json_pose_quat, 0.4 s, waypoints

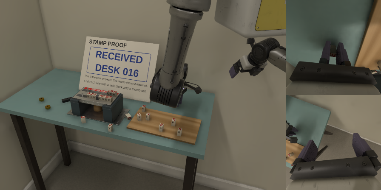R 262 -120 961, 57 0 -82, 0 -100 0, 94. L 358 142 779, 0 0 -100, -65 76 0, 18. Base. Camera -592 498 1422, 84 -17 -52, -20 -98 0
{"right": {"position": [0.262, -0.120, 0.961], "rotation": [0.000, -0.953, 0.002, -0.301], "gripper": 0.094}, "left": {"position": [0.358, 0.142, 0.779], "rotation": [0.001, -0.349, 0.937, -0.001], "gripper": 0.018}, "base": [0.000, 0.000, 0.000]}

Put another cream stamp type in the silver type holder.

{"left": {"position": [0.365, 0.198, 0.828], "rotation": [-0.002, -0.132, 0.991, 0.001], "gripper": 0.013}}
